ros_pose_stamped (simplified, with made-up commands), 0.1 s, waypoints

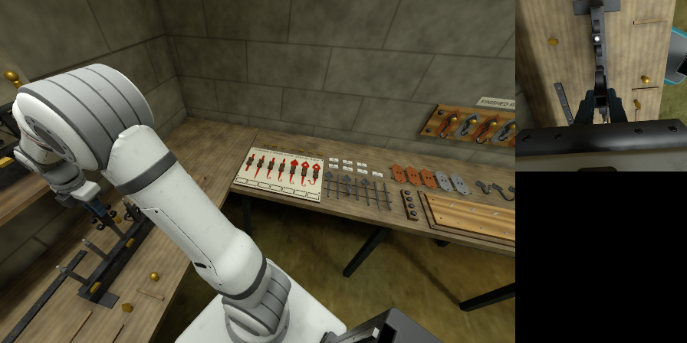R 577 148 257, 0 0 -100, -90 -44 0, 19. Base. Camera -22 89 774, 48 -53 -70, -74 -67 0
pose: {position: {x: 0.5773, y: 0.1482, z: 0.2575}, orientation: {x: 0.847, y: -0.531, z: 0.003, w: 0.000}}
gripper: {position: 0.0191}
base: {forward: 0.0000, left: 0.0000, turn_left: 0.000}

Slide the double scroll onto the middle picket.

pose: {position: {x: 0.5773, y: 0.1482, z: 0.2075}, orientation: {x: 0.848, y: -0.530, z: 0.009, w: -0.005}}
gripper: {position: 0.0001}
base: {forward: -0.0006, left: 0.0000, turn_left: 0.000}
